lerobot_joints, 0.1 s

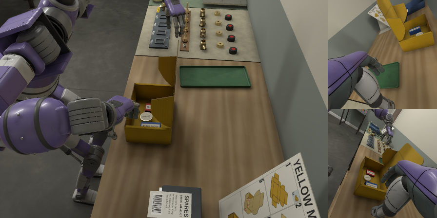R joints 142 105 -98 111 132 -82 -63, 342 -364 201, 5 17 -98, 31 93 18, 62, tips 15 9 124, 21 86 125, 4 85 125, -13 86 121. L joints 118 80 -84 118 108 -53 -24, 455 225 162, 5 -9 -100, -53 84 -10, 72, tips 15 -3 124, 24 -90 125, 7 -90 126, -10 -40 66. Torso joints 367. Base. Camera 504 -894 813, -5 70 -71, 100 9 1
{"right_j1.pos": 141.7, "right_j2.pos": 104.5, "right_j3.pos": -97.9, "right_j4.pos": 110.7, "right_j5.pos": 131.9, "right_j6.pos": -81.8, "right_j7.pos": -63.2, "right_grip.pos": 64, "right_thumb_x.pos": 15.4, "right_thumb_y.pos": 8.8, "right_thumb_z.pos": 124.1, "right_index_x.pos": 20.9, "right_index_y.pos": 85.7, "right_index_z.pos": 125.1, "right_middle_x.pos": 3.8, "right_middle_y.pos": 85.2, "right_middle_z.pos": 125.2, "right_ring_x.pos": -12.7, "right_ring_y.pos": 86.2, "right_ring_z.pos": 121.5, "left_j1.pos": 118.4, "left_j2.pos": 79.9, "left_j3.pos": -84.2, "left_j4.pos": 118.5, "left_j5.pos": 107.7, "left_j6.pos": -53.5, "left_j7.pos": -24.1, "left_grip.pos": 75, "left_thumb_x.pos": 15.1, "left_thumb_y.pos": -3.4, "left_thumb_z.pos": 124.3, "left_index_x.pos": 23.6, "left_index_y.pos": -89.9, "left_index_z.pos": 125.3, "left_middle_x.pos": 6.5, "left_middle_y.pos": -90.0, "left_middle_z.pos": 125.6, "left_ring_x.pos": -10.0, "left_ring_y.pos": -40.0, "left_ring_z.pos": 65.9, "t1.pos": 367.5, "forward.pos": 0.0, "left.pos": 0.0, "turn_left.pos": 0.0}

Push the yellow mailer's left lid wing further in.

{"right_j1.pos": 141.7, "right_j2.pos": 104.5, "right_j3.pos": -97.9, "right_j4.pos": 110.7, "right_j5.pos": 131.9, "right_j6.pos": -81.9, "right_j7.pos": -63.2, "right_grip.pos": 65, "right_thumb_x.pos": 15.5, "right_thumb_y.pos": 9.1, "right_thumb_z.pos": 124.2, "right_index_x.pos": 20.8, "right_index_y.pos": 85.7, "right_index_z.pos": 125.0, "right_middle_x.pos": 4.5, "right_middle_y.pos": 85.8, "right_middle_z.pos": 125.4, "right_ring_x.pos": -12.9, "right_ring_y.pos": 86.3, "right_ring_z.pos": 121.3, "left_j1.pos": 118.0, "left_j2.pos": 79.9, "left_j3.pos": -83.9, "left_j4.pos": 117.1, "left_j5.pos": 109.7, "left_j6.pos": -53.8, "left_j7.pos": -27.9, "left_grip.pos": 75, "left_thumb_x.pos": 15.0, "left_thumb_y.pos": -3.6, "left_thumb_z.pos": 124.3, "left_index_x.pos": 23.5, "left_index_y.pos": -90.0, "left_index_z.pos": 125.3, "left_middle_x.pos": 6.5, "left_middle_y.pos": -90.2, "left_middle_z.pos": 125.6, "left_ring_x.pos": -10.0, "left_ring_y.pos": -39.9, "left_ring_z.pos": 66.0, "t1.pos": 367.5, "forward.pos": -0.1, "left.pos": -0.2, "turn_left.pos": 0.0}
